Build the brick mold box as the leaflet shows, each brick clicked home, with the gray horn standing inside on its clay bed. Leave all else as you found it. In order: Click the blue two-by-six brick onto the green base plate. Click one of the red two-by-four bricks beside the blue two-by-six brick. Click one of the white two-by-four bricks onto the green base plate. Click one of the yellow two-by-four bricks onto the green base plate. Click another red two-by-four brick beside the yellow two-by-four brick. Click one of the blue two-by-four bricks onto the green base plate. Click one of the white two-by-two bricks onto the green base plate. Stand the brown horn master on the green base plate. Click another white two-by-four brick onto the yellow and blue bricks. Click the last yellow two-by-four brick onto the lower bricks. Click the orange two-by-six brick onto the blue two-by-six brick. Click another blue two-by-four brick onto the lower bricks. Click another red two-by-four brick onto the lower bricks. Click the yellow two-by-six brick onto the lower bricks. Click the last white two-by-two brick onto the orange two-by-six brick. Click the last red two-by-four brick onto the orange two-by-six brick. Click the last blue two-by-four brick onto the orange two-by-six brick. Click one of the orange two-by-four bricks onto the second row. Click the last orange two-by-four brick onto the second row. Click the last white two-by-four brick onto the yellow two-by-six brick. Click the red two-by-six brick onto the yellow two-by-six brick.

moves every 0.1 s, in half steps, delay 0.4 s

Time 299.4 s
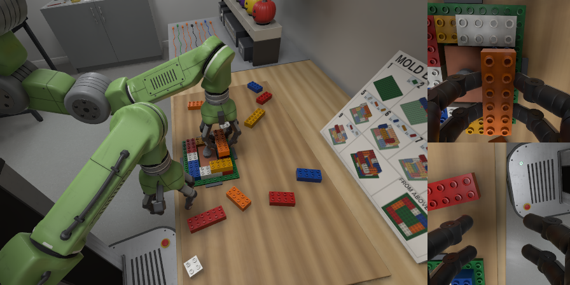C546 R463623320500600500401500483051t519467647i518533647m482533647r482467647e420578258 L494619367500600500599500517025t519519645i518479645m482479646r482520645e419572362

L497504503
L497502503
L496504501
L498504499
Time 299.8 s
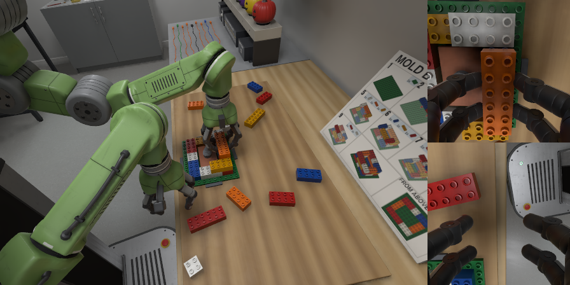C546 R463623320500600500401500483051t519467647i518533647m482533647r482467647e420578258 L495622366500600499599500516025t519519645i518479645m482479646r482520645e419573362

hold
hold
hold
L500506498502500500500
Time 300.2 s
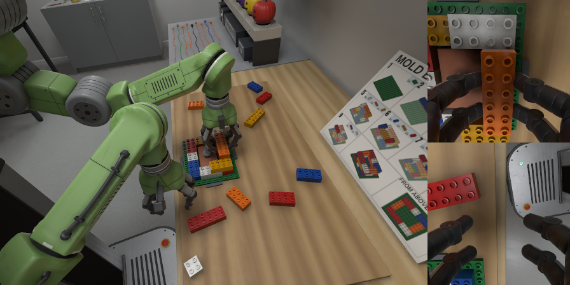C546 R463623320500600500401500483051t519467647i518533647m482533647r482467647e420578258 L495622367500600499599500516025t519519645i518479645m482479646r482520645e419574362

L500516498
L500516500
L498512500
L498516499500500500500
L496530499
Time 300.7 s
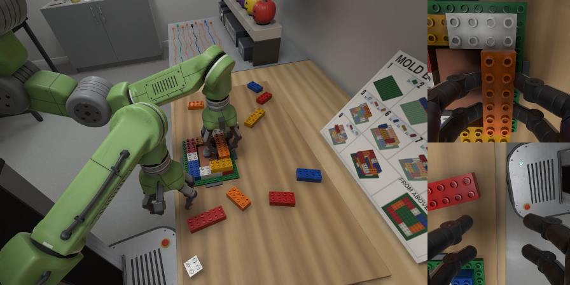C546 R463623320500600500401500483051t519467647i518533647m482533647r482467647e420578258 L495624367500600500599500516025t519519645i518479645m482479646r482520645e419574362

L494540500
L492548500t500469483i500545473r500457473
L494548500
hold
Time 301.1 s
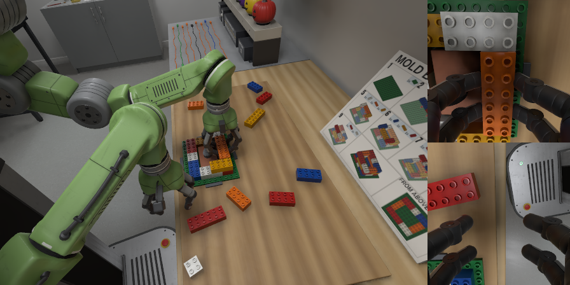C546 R463623320500600500401500483051t519467647i518533647m482533647r482467647e420578258 L495626367501600500599499516024t519519645i518478645m482479646r482519645e419575362

hold
R520500499500506500500 L494524501t500475488i500536482m500536482r500465482
R539498492500516500500 L496508501t500491497i500514496m500514496r500487496
R572498482500534500500 L498504500t500500499i500500501m500500501r500499500
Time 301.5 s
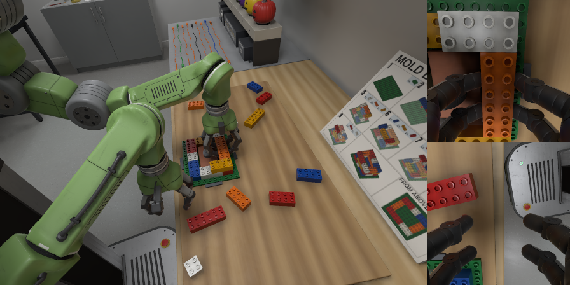C546 R463623319500600500401500483051t519467647i518533647m482533647r482467647e420578258 L495627367502600501599498516024t519519645i518479644m482479645r482519645e419576362

R599496473500548500500 L498502500t500501500i500499500m500499500r500501500
R617496467500558500500 L498498500t500502500i500499500m500499500r500501500
R629496462498564499500 L498488500t500502500i500499500m500499500r500501500
R634496458498568499500 L498474500t500505500i500495500m500495500r500506500
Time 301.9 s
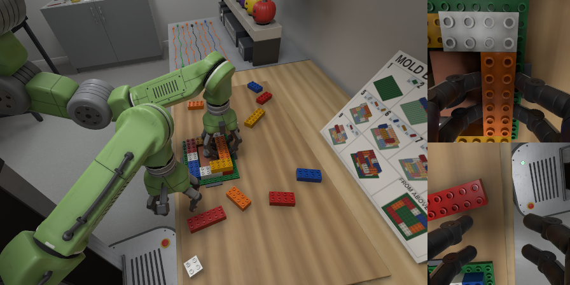C546 R466623319500600501401500488051t519467647i518533647m482533647r482467647e421578260 L495627367501600500599499516025t519520645i518478645m482479645r482520645e419576362

R634496458500568498500 L500464500t500510501i500490501m500490501r500511501
R634496458499568496500 L505468511500496500500i500491501
R634496460499568496500 L511478528500490500500i500495501m500494501r500506501
R636496460499568496500 L525490558500478500500m500498500
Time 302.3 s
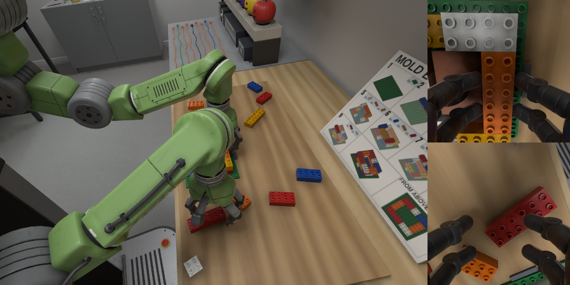C546 R494622311499600500406499534051t519467647i518533647m482533647r482467647e429579270 L495625367500600500599500516031t519523645i518475646m482476646r482523645e419575362

R634496460497566497500 L538496585500468500500
R623496465500562498500 L547500606500462500500
R612494468499556496500 L549500616500460500500
R586496474499544496500 L550500619500458500500
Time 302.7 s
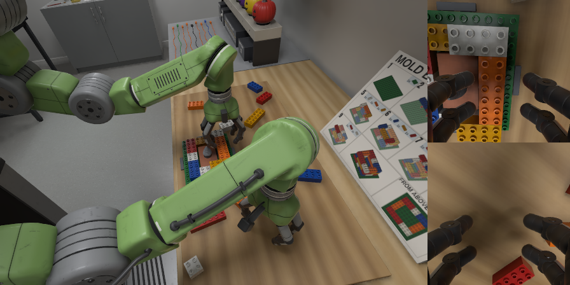C546 R522622302499600501434499575051t519467647i518533647m482533647r482467647e450579277 L497619371501600500598499521049t519532646i518467647m482467647r482532646e421572363

R563496480499534496500 L550500617502458500500
R538496488499522496500 L546500610501460498500
R519496495501512498500 L541500599501464498500
R504498499501504498500 L532502579503472497500t500501500
